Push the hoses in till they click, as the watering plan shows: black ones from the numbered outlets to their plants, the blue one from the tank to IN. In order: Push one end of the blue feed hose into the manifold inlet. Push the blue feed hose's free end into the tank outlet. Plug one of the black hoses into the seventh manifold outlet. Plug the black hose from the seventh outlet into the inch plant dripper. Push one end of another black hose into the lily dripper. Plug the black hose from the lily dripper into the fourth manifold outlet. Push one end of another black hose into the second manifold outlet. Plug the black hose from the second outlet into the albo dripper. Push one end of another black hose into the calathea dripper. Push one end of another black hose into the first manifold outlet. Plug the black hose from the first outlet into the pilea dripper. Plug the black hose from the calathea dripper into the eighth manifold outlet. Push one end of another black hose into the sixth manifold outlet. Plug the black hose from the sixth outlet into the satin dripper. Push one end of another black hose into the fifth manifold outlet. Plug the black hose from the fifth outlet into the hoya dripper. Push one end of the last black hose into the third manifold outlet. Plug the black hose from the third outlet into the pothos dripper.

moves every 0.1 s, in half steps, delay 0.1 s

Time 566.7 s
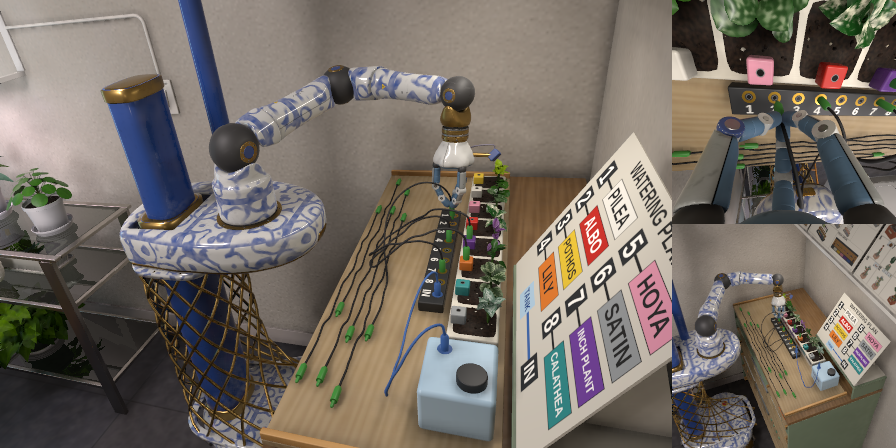C530 R557639504492599490433488427001t500488645i507502648m493503648e497577561

hold
hold
hold
hold
hold
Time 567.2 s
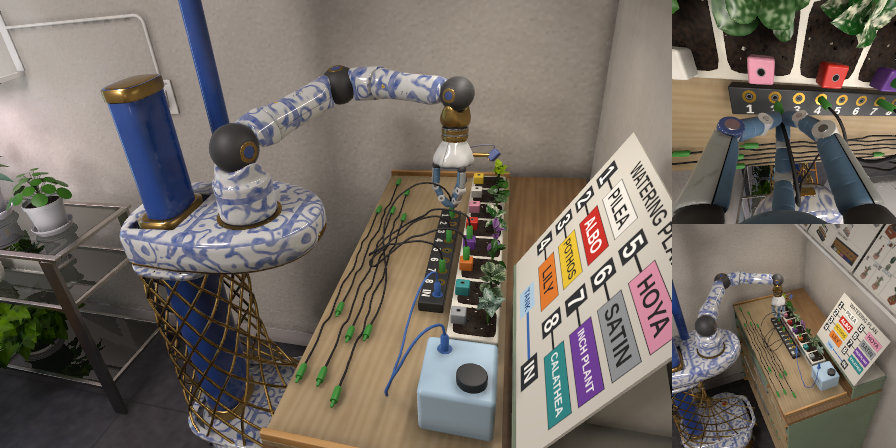C530 R557639504492599490433487427001t500488645i507502648m493503648e497577561

hold
hold
hold
hold
R506506501
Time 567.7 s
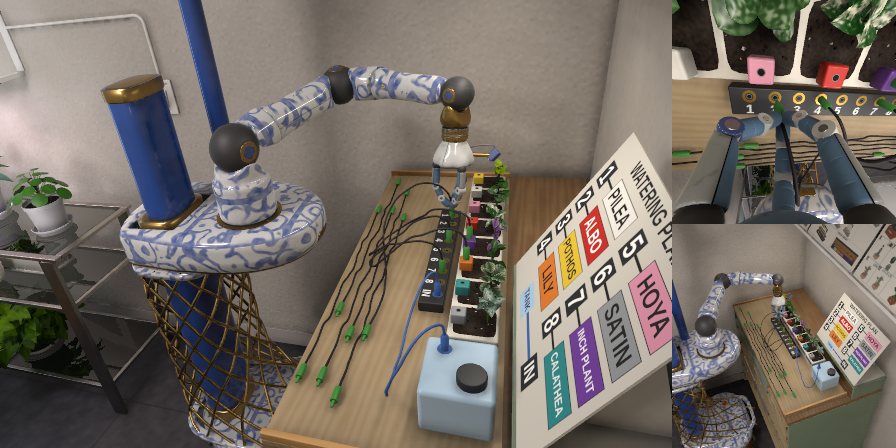C530 R557639504492599490433487427001t500488645i507502648m493503648e497577561

R510512502
R505512503
R498508501
R494508499
R494508499
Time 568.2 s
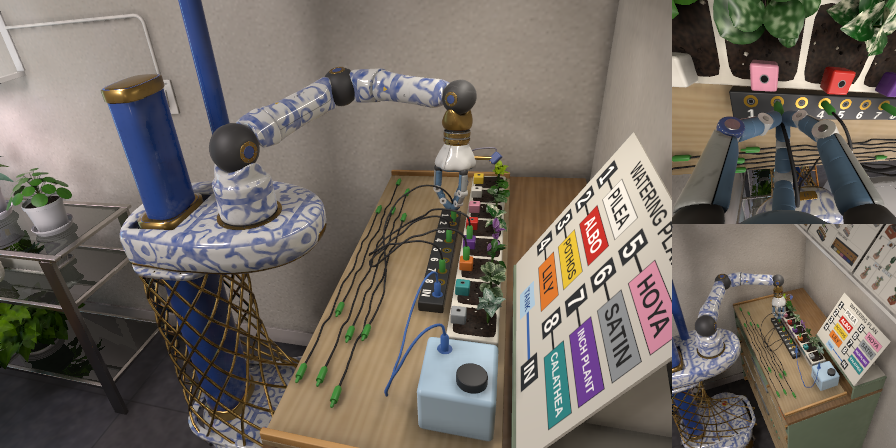C530 R558641504492599490433487427001t500488645i507502647m493503648e498578561

R496506501
R498506501
hold
hold
hold
